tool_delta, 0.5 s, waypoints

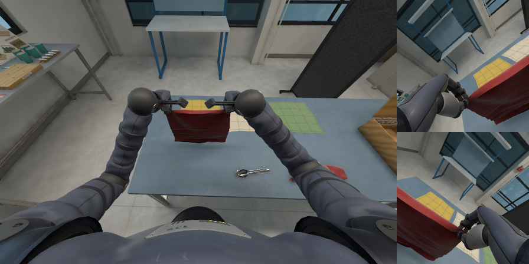R 122 409 405, 0 98 20, 2 -20 98, 0, tips 16 43 122, 21 56 125, 4 55 124, -13 52 121, -28 54 110. L -128 407 408, 0 98 20, -2 20 -98, 0, tips 15 -43 122, 21 -56 125, 4 -56 124, -13 -52 122, -28 -54 109. Base. Head 0 54. Camera 716, 0 81 58, 100 0 0

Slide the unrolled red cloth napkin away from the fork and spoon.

R500513487499500500500t501505498i499495499m500499499r500500500l500500500 L500488487502500500500t501494498i500506498m500502499r500500500l500500500 B500500500 E500500
